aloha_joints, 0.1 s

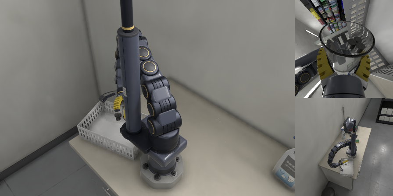R joints -72 23 4 21 13 34 126, 16 230 130, -61 -76 -23, 49 -13 -86, 67. Camera -391 -325 843, 51 53 -68, 71 -70 0
[-1.249, 0.407, 0.065, 0.360, 0.219, 0.598, 2.197, 0.76]

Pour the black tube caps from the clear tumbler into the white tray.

[-1.250, 0.405, 0.055, 0.356, 0.243, 0.606, 2.326, 0.65]
